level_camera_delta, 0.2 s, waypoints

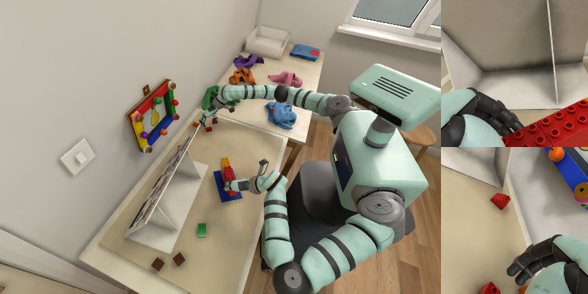R -13 810 849, 0 100 0, -93 0 -36, 41, tips 12 12 105, 18 66 105, 3 66 105. L 98 759 447, -14 86 50, 97 1 25, 26, tips 14 -20 104, 18 -59 105, 3 -59 105. Base. Camera 868, 5 76 65, 100 -6 0

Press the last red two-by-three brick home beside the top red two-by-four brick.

R500512500500500500499t500499500i499499500 L500504501500500499486t500501500i500501500m500501500 B500500500
